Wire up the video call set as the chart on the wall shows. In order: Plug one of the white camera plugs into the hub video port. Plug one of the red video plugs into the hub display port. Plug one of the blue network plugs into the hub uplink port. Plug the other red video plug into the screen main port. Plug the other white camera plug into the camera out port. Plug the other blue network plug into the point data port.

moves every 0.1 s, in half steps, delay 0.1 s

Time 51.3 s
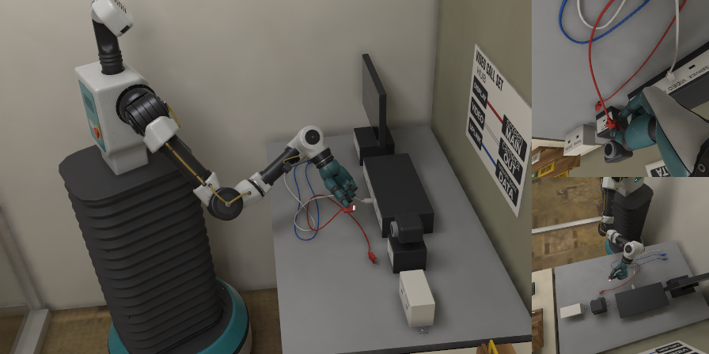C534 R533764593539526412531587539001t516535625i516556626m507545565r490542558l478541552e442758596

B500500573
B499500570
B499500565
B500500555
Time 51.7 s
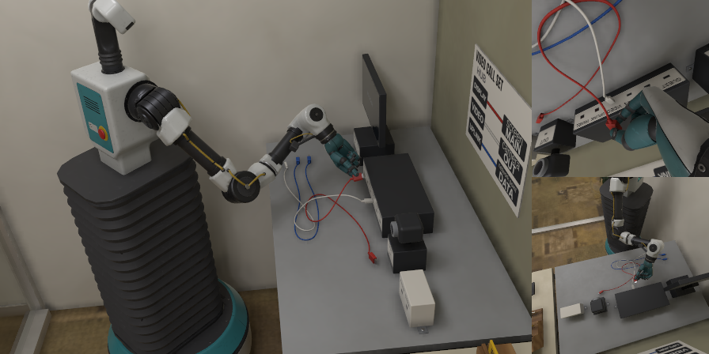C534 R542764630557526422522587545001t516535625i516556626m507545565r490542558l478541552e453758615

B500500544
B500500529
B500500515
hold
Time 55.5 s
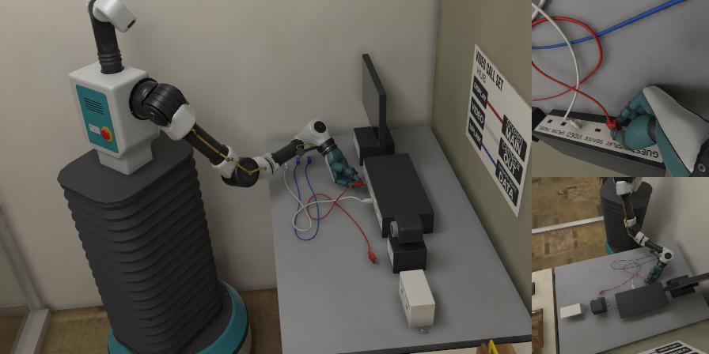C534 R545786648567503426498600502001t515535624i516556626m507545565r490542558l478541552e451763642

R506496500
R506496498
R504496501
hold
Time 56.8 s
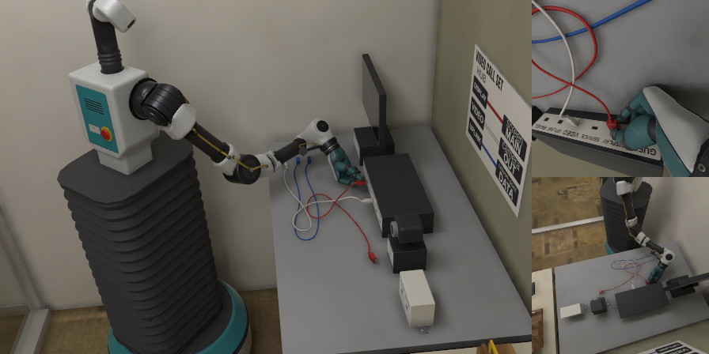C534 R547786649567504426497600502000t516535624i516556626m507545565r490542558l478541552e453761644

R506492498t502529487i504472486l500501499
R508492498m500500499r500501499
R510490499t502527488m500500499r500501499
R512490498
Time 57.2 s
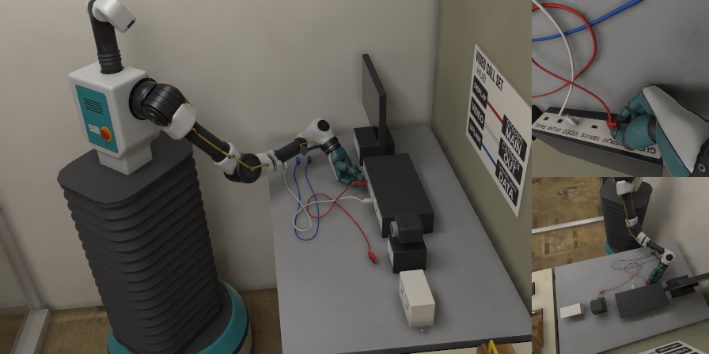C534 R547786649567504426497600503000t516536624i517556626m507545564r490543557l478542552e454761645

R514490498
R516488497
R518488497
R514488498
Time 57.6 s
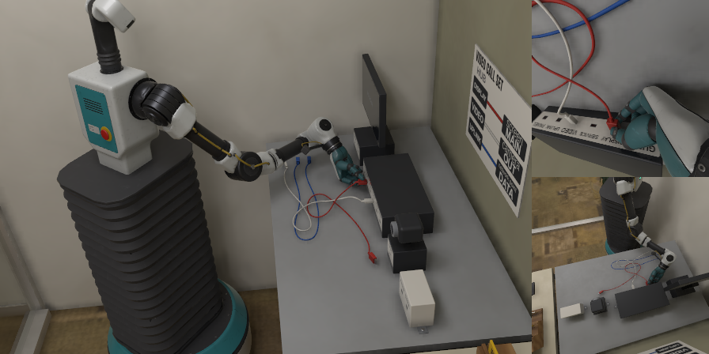C534 R549786649567504426497600503000t516537624i517556626m507545563r490543556l478542551e455760646

R515488500
hold
hold
R512488498
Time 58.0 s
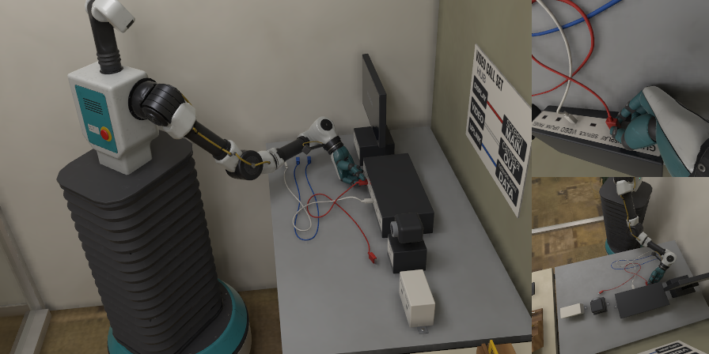C534 R549786649567504426496600503000t518537624i517556626m507545563r490543556l478542551e455759647

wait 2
R510488499
R508490498
R504492499
R500494500499500498500
R496496499
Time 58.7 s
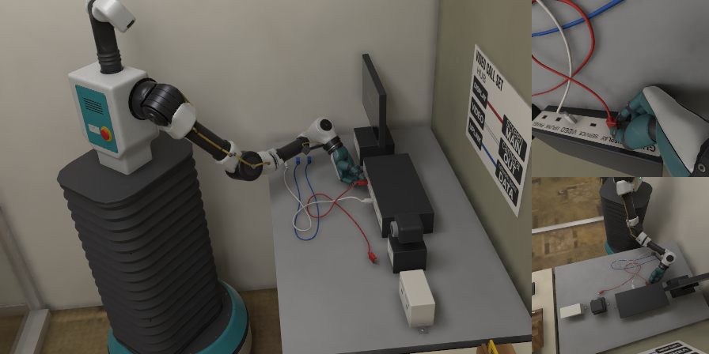C534 R549786649567504426497600503000t517537624i517556626m507545563r490543556l478542551e455760646

R494498500500500500500
R494498500
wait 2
Rt501514495i502485494
Rt501500500i501500500
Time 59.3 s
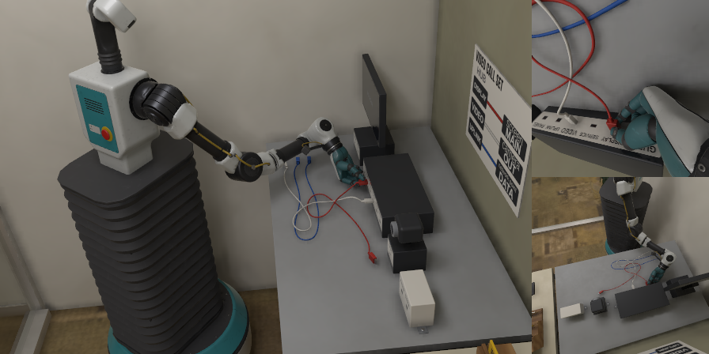C534 R549786649567504426497600502000t516536624i516556626m507545563r490543556l478542551e454760646

Rt500498500i500502500
Rt500497500i500504500
R496496499t500493499i499509499m500500502r500499502l500499501
Rt500492500m500499505r500497504l501498505
Rt499497500i499505500m500499504r500499503l500499504
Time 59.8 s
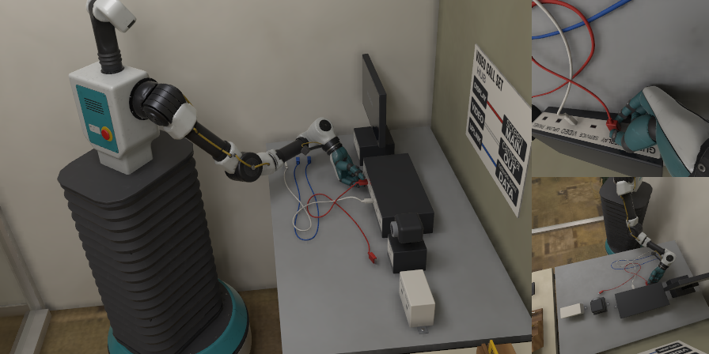C534 R548787649567504426497600502007t516531624i516561626m507545564r490543557l478542552e454760645

Rm500499506r500497504
R495498504m500500505r500498504l501499503
R492496507i499502500m499500505
R487496512r500500502l501499503
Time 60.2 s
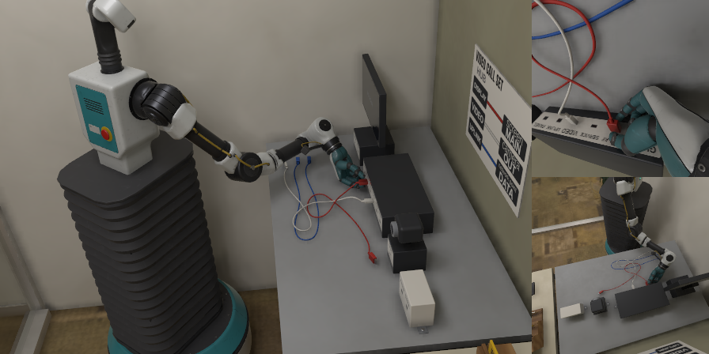C534 R548786649567504426497600503011t515528624i515564625m507543571r490539562l478540556e454760645

R482494516i499502500m500500502r500501502
R477488520504500499500
R473482521508500500500i500501500
R469470520513500500500i500499500
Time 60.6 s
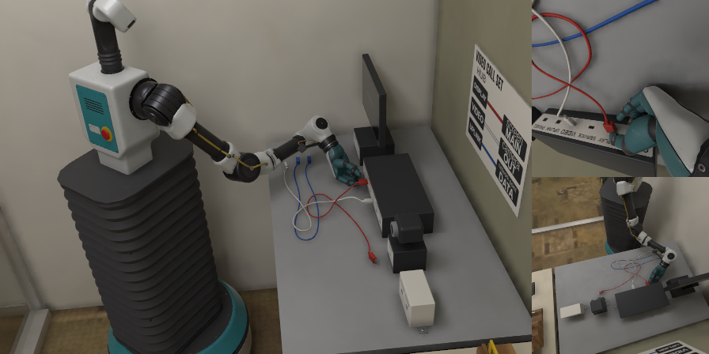C534 R545786653567505426497600504012t515528624i515566625m506543574r490540565l479539559e452761647

R466458519521500500500r500500501
R463448516528500502500
R461442510534502502500
R466446506532502501500
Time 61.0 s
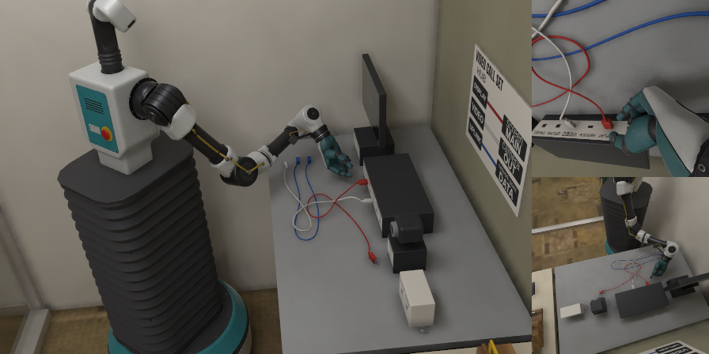C534 R538779657567516428496598518011t515528624i515566626m507543574r490540566l479539559e450763643

R473456502525502501500
R484470501515500500500
hold
hold
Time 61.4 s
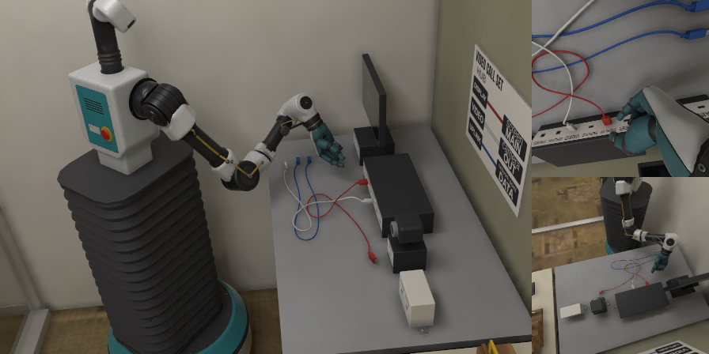C534 R533771658567530432495593536011t515528624i515566626m507543574r490540566l479539559e452763637

hold
R496492501507506496500t500497500i500503500
R493490504516514491500
R490486509526522483500
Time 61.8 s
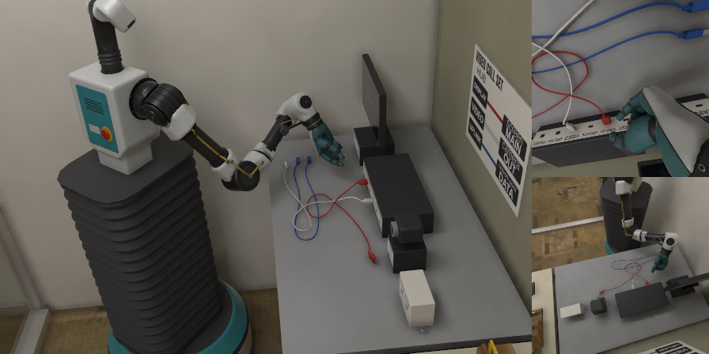C534 R533770658566530431497592538012t515527624i515566626m507543574r490540566l479539559e452763636

R488486514535528479500
R487486519541532477500
R487486519545534476500
R485488519547534477500
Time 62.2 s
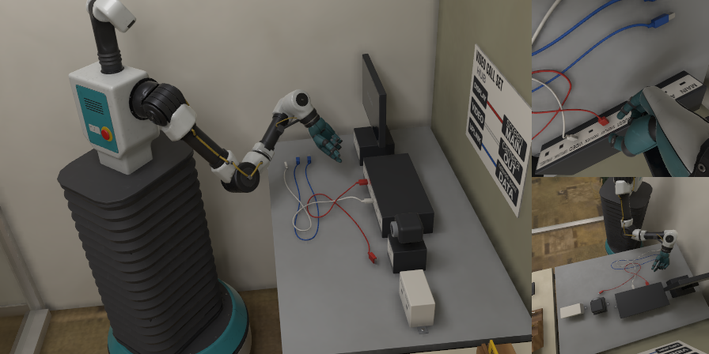C534 R530768661557539428518580558016t515525624i515568626m507543574r490540566l479539559e452763634

R483490520550534480500
R482494522553534483500
R482494524554534485500
R482496524553534490500
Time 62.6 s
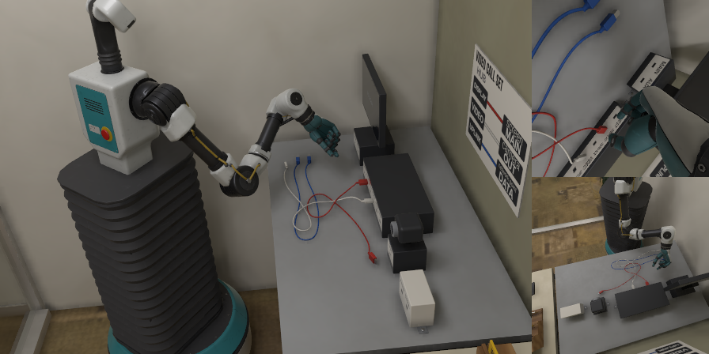C534 R527768665546558433545551574016t515525624i515568626m507543574r490540566l479539559e451763629

R480498525554532492500
R479500525555532495500
R479500527558530497500
R479502527557530501500
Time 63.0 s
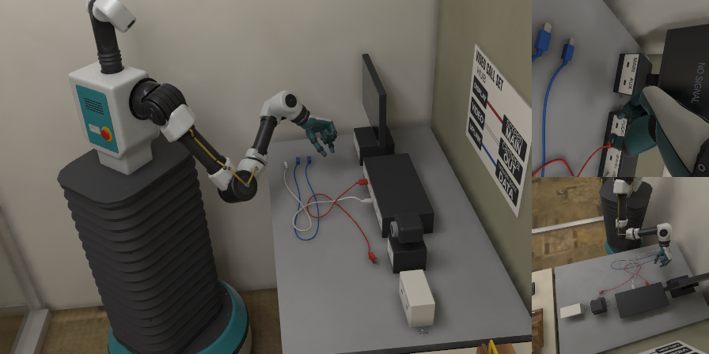C534 R523769671535579450565517574016t515525624i515568626m507543574r490540566l479539559e450763622

R479506525558530503500
R477508526559530507500
R475510527557528509500
R475512529557528514500
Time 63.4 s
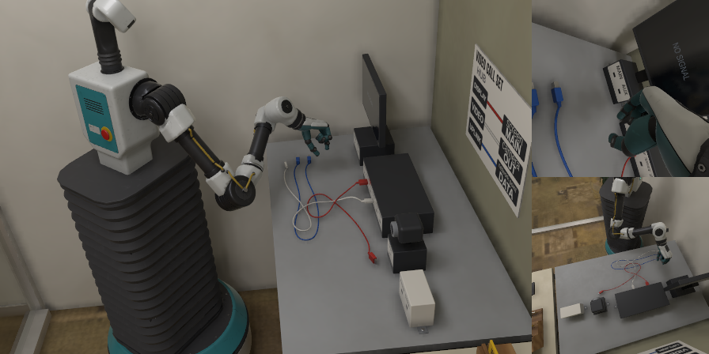C534 R518771678525595481580491559016t515525624i515568626m507543574r490540566l479539559e449761611

R475514527555526516500
R473516527557526520500
R472520525557526522500
R474522525556526525500
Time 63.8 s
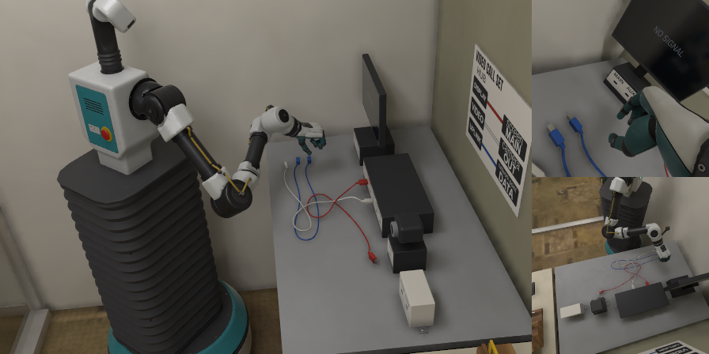C534 R513775685513598517591481536016t515525624i515568626m507543574r490540566l479539559e447758600

R474524523552524526500
R474526523548522527500
R477526520546520526500
R482522516536514520500
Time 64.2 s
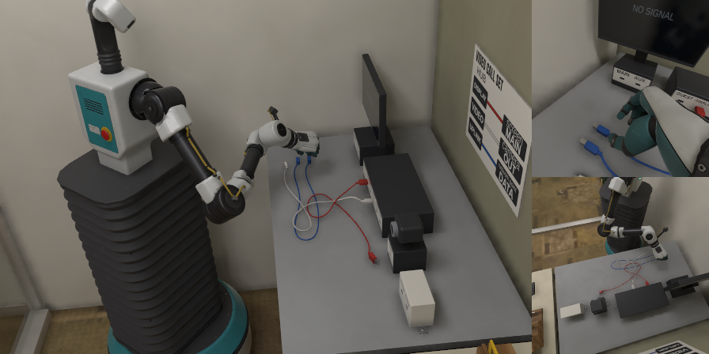C534 R507780691502586551599490513016t515525624i515568626m507543574r490540566l479539559e441757594

R486516510524510516500
R492506507
R497500503504502501500
R499496503502500499500
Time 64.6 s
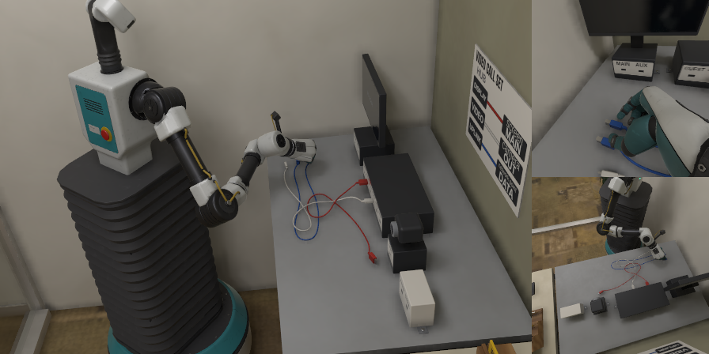C534 R504783693497575566600500504016t515525624i515568626m507543574r490540566l479539559e437759593

hold
hold
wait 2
R499498503
R499500504
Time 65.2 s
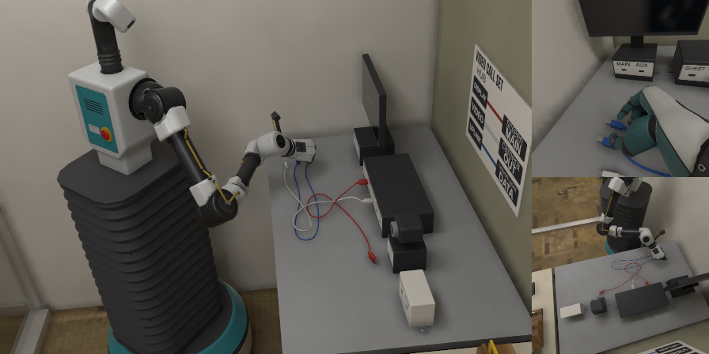C534 R504783694497574567600500504016t515525624i515568626m507543574r490540566l479539559e437759593

hold
hold
hold
R503502503500502500500
R506508505500504500500
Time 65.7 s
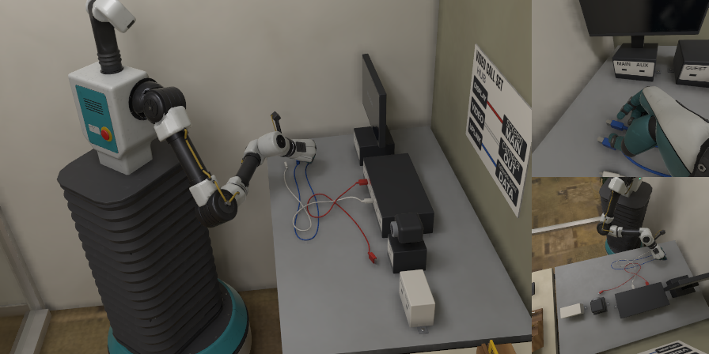C534 R504783694497574567600500504016t515525624i515568626m507543574r490540566l479539559e436760593

R509516508500506500500
R512522511500508500500
R514524510500506500500
R511524507499504498500
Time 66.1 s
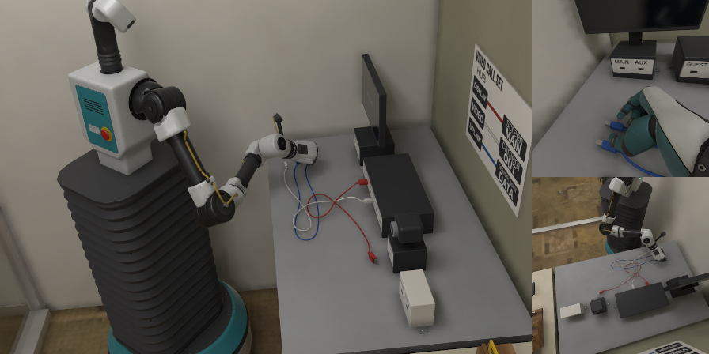C534 R506787695500574567600501500016t515525624i515568626m507543574r490540566l479539559e433764599

R506520505
R503516503500502500500
R501510502
R500506500
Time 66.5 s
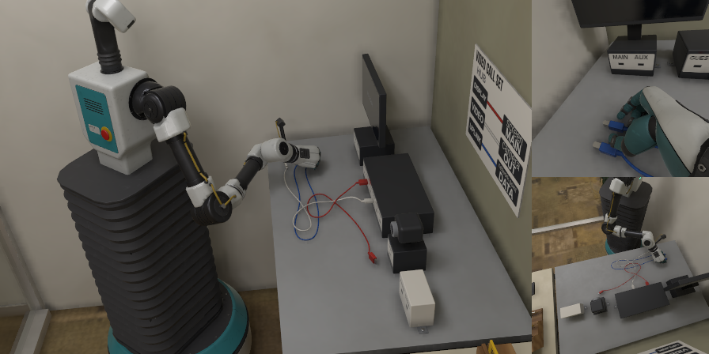C534 R508792696501574567600500498016t515525624i515568626m507543574r490540566l479539559e431767603

R498502501
hold
hold
R498500501t499505500i500495500
R498498501
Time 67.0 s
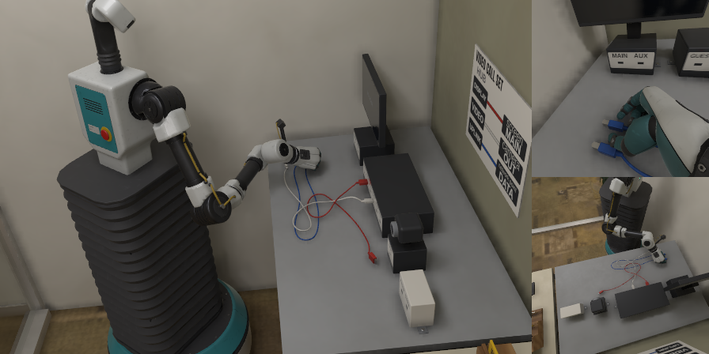C534 R508793696501574567600500498015t516525624i515568625m507543574r490540566l479539559e431767603

R498496501t500502500i500497500
R499494503t500510498i501489497m500500499r500501499l500500499
Rt501520494i503480493m500500497r500500497l500500498
Rt502523492i504478491m500500497r500500497l501500497
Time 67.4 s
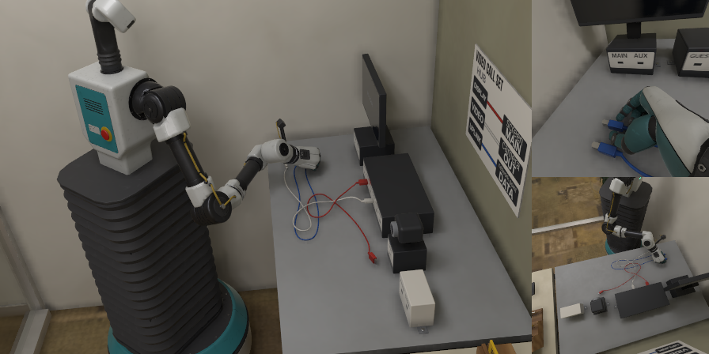C534 R508792696501574567600500498007t516531624i516562625m507543574r490540566l479539559e431767603

R498500501t501514495i502487495m500500497r500500497l501501497
Rt501506498i500494498m500500497r500500497
R500502500t500498500i498501500m500500497r500500497l500500498
Rm500500497r500500497l500500498
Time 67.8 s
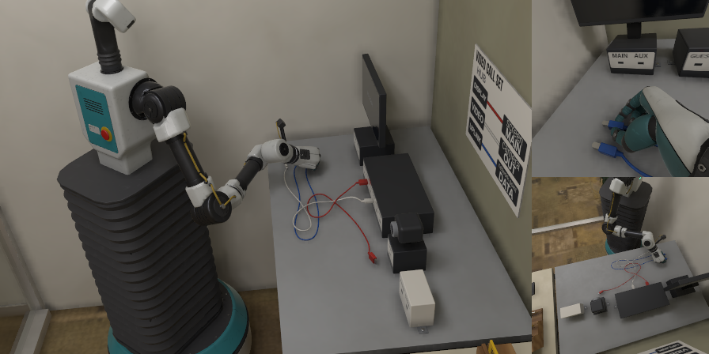C534 R508793696501574567600500498001t515535623i516558624m507543570r490540562l479540556e431767603

R498502501t500499501i500501501r500501498l500501498
Rr500502500l500501500
Rt499501500i500499500m500500501
Rt499502500i500498500l500500501
Ri500497499r500500501
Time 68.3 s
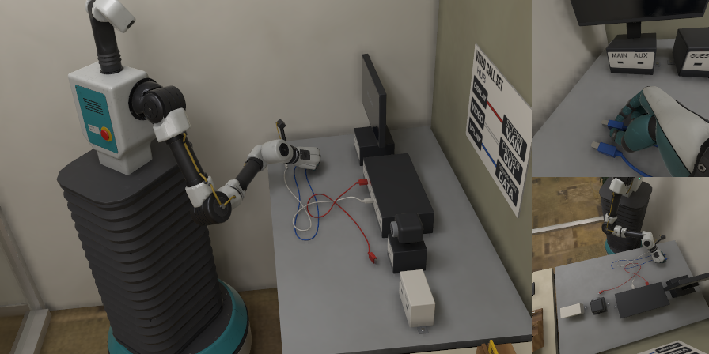C534 R508793696501574567600500498003t516534624i516560625m507543568r490542560l479541554e431767603

Rt499503499i501495499
Rt499504499m500501499r500500499
Rt499505498i501495498m500501498r499500498l500500499
Ri501494498m500501498r499501497l500500498
Rm500500498
Ri500495499
R499498503
R499494503
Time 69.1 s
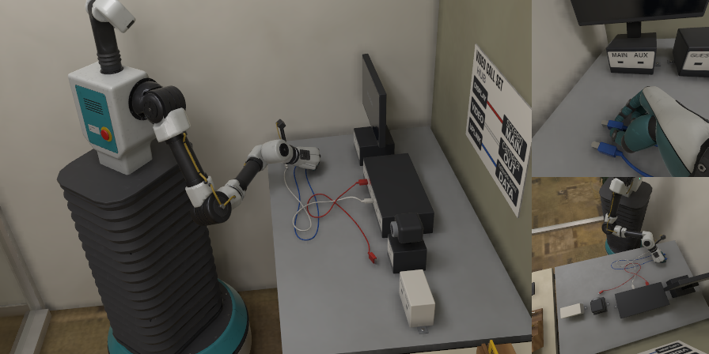C534 R508793696501574567600500498002t516534623i516558625m507544565r490542558l478541553e431767603

R498488501
R500476500
R498468501t500502500i501497499m500500501r500500501
R499460503l501500501
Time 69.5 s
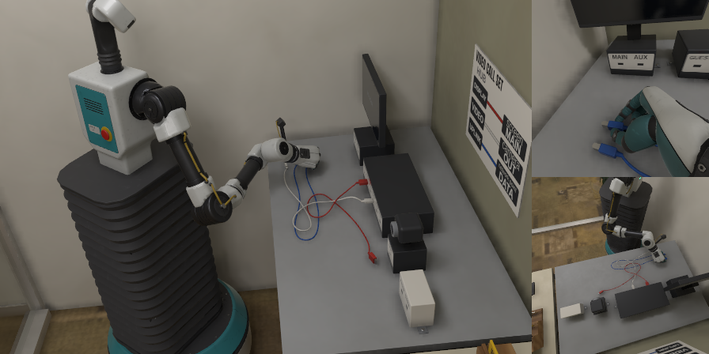C534 R508791696501574567600500498002t515534623i516558625m507544565r490542558l478541553e432766602

R499456503m499500502r500499502l501500502
R499462503t500504499i500498499
R498470501
R498482501
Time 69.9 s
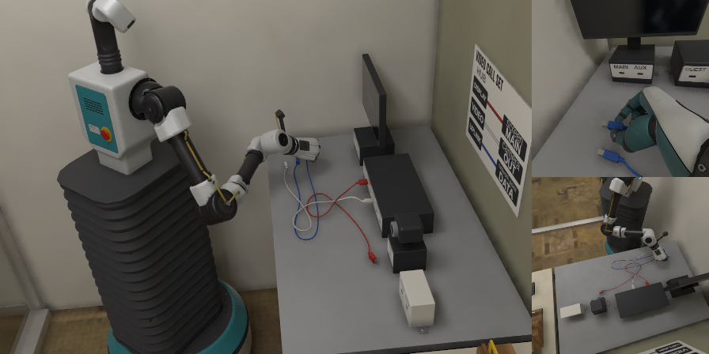C534 R508783696501574567600500498003t515533624i516558625m506544567r490541560l479540554e436764600

hold
hold
hold
B501499494
B501497483
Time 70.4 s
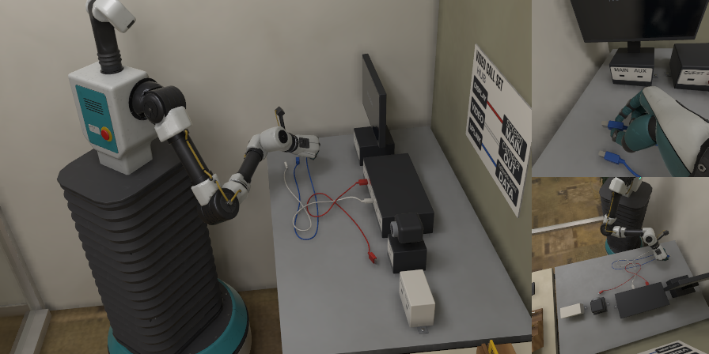C534 R508781696501574567600500498003t515534624i516559625m506544567r490541560l479540554e437763599

B502494470
B503491458
B504489447
B505488439
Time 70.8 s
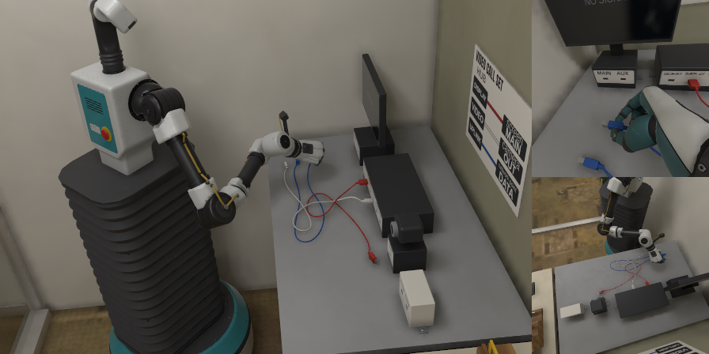C534 R513781684507574567599500490003t515534624i516559625m506544567r490541560l479540554e435763593

B505487432
B505485426
Rt501503500i500497499m500500501 B505484422
B505484421
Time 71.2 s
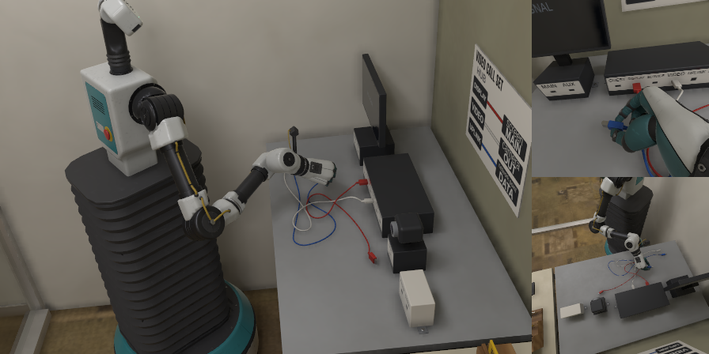C534 R522781652520574564596500470003t515534624i516559625m506544567r490541560l479540554e426763579

B505485424
B505486427
B505487432
B505488440
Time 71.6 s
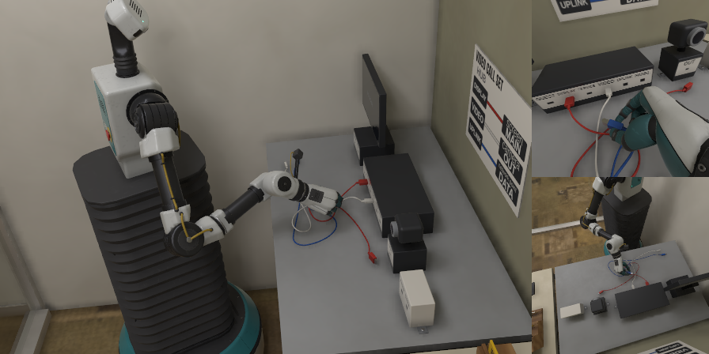C534 R523781614534574558586500450003t516534624i516559625m506544568r490541560l479540554e414763565

B504490449
B503492460
B502495472
B501497485
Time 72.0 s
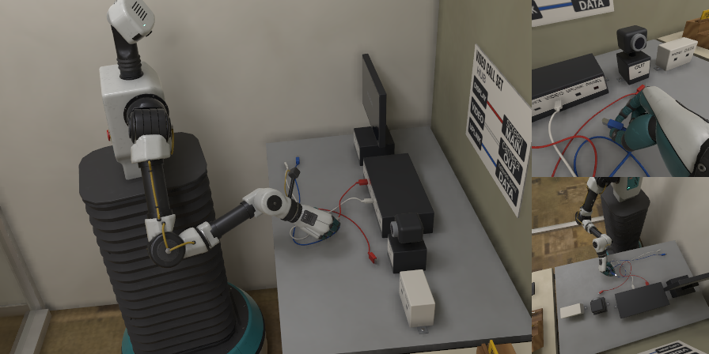C534 R519781589542574552578500437003t516534624i516559625m506544568r490541560l479540554e403763557

R499496504
hold
hold
hold
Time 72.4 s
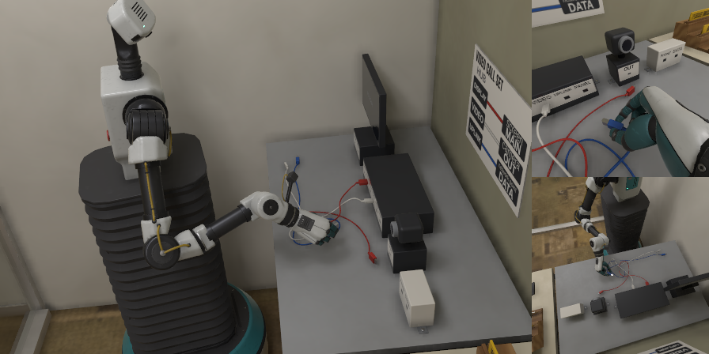C534 R518781585544574551576500435003t516534624i516559625m506544568r490541560l479540554e401763556

hold
R502498506507502502500
R507496508514506506500
R512496513524512511500
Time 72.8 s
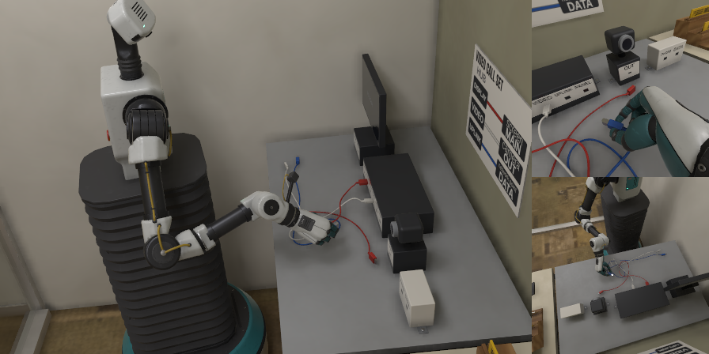C534 R518781586543573553575503434003t516534624i516559625m506544568r490541560l479540554e402763556

R514498517533514517500t499503499
R516498518538516520500
R518498517540518521500
R519498519542518520500
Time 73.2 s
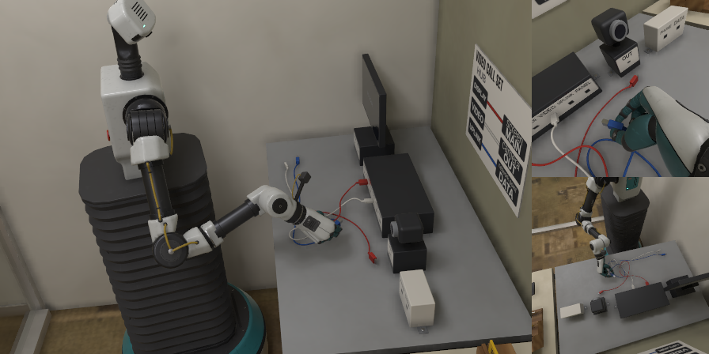C534 R522781589541564565566529430003t515534624i516559625m506544568r490541560l479540554e407763557

R517496522542518520500
R517496522542518520500
R517498522544518520500
R517498522544518520500
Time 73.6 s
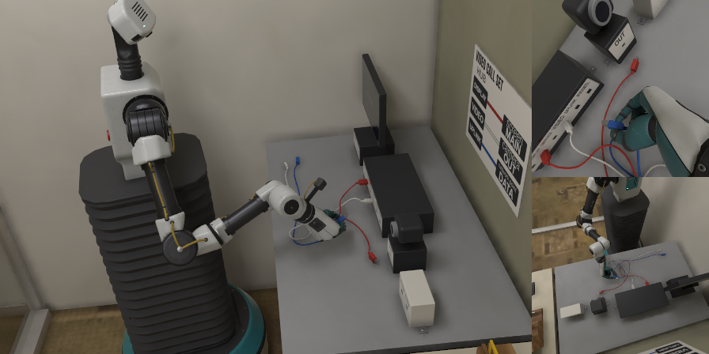C534 R526780594543548577550559436003t515534624i516559625m506544568r490541560l479540554e414763558

R515498522542518520500
R515498522542518520500
R515498522542518520500
R515498522542518520500
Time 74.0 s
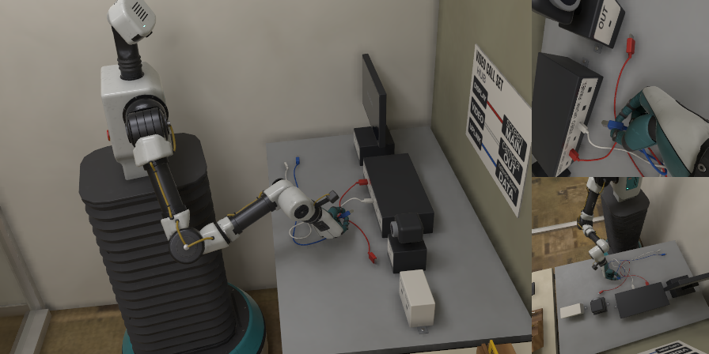C534 R530780599548529583531583454003t515534624i516559625m506544568r490541560l479540554e419762559

R515498522542518520500
R516498524542518520500
R516498524539518519500
R519502521536516516500
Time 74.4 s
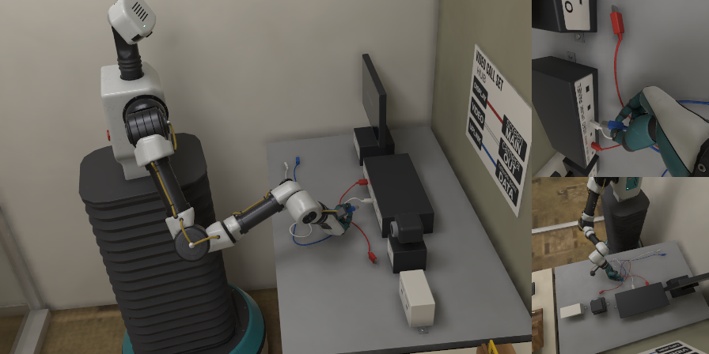C534 R534780604556511582512597479003t515534624i516559625m506544568r490541560l479540554e422762561

R522506518529514514500
R527514513519508509500
R530518508512504505500
R526518504
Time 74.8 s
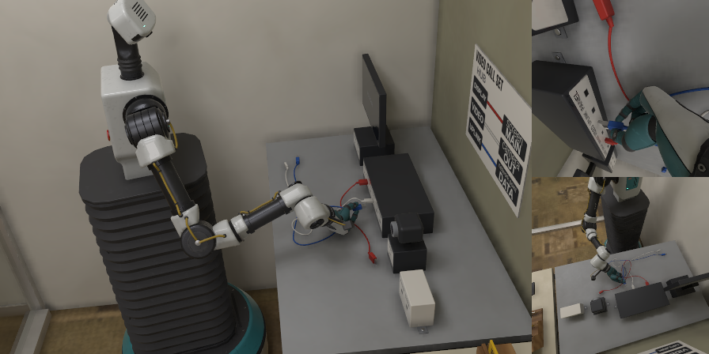C534 R539782606562501578502600497003t515534624i516559625m506544568r490541560l479540554e426763565

R522514504
R517508501
R511504501
hold
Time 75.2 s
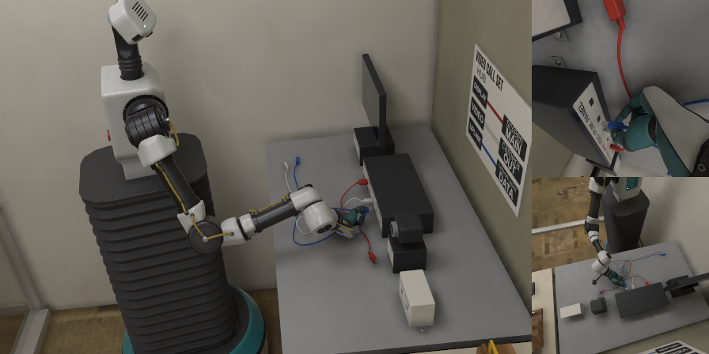C534 R544785607563500578502600499003t515534624i516559625m506544568r490541560l479540554e431763570

R499498503
hold
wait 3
R496496499
hold
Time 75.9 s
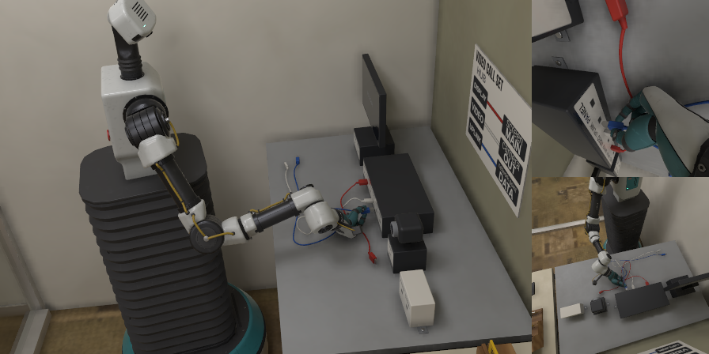C534 R545785607563500578502600498003t515534624i516559625m506544568r490541560l479540554e432763570

Rt501503499
R498496501
hold
hold
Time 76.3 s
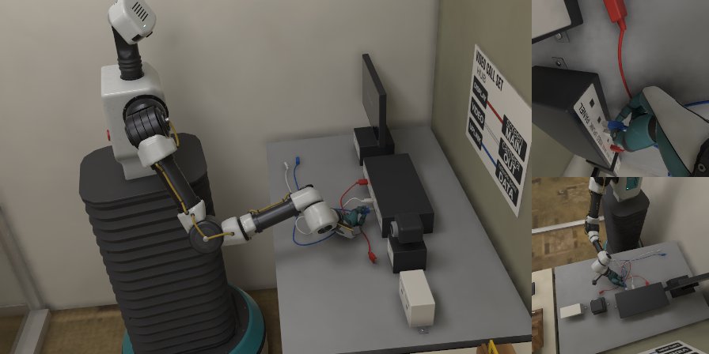C534 R544785607563500578502600498003t515534624i516559625m506544568r490541560l479540554e431763570

R498496501503502503500
R498496501504502507500
R498498501507502508500
R499498503507502510500
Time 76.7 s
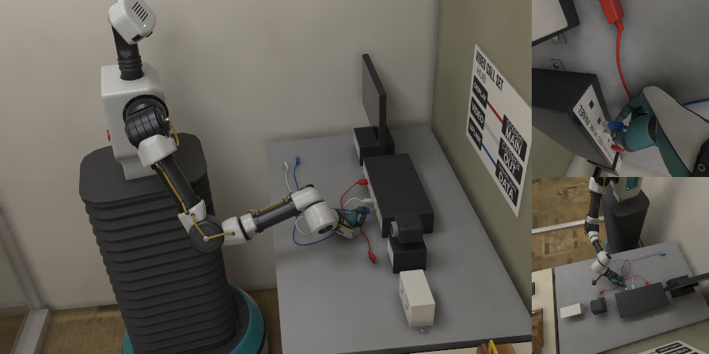C534 R544785606563500577499600501003t515534624i516559625m506544568r490541560l479540554e432763570

R499498503507502508500
R499498503506502506500
hold
hold
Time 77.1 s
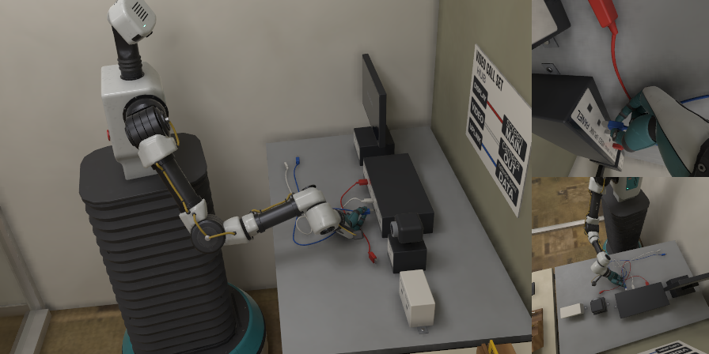C534 R545786606565500576493600506003t515534624i516559625m506544568r490541560l479540554e433762569

hold
R499498503
R503498501
R505498503
